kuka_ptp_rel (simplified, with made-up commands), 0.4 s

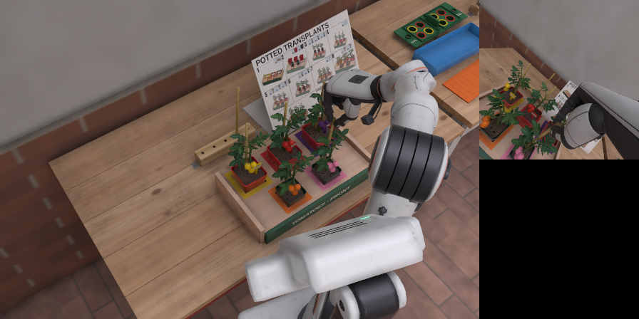R joints 42 12 110 37 58 -112, 556 -250 1092, 9 2 -100, 93 36 9, 0, tips 22 53 176, 24 77 178, 9 64 89, -14 61 79, -31 59 72. Torso joints 595. Base. Camera -153 314 2119, 54 -22 -82, -37 -93 0

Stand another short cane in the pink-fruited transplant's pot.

PTP_REL {A1 0.01, A2 1.10, A3 0.79, A4 1.76, A5 -1.34, A6 -1.64}
SET_thumb({thumb_x -1.4, thumb_y -11.0, thumb_z 3.0})
SET_index({index_x -1.6, index_y 11.8, index_z 3.9})
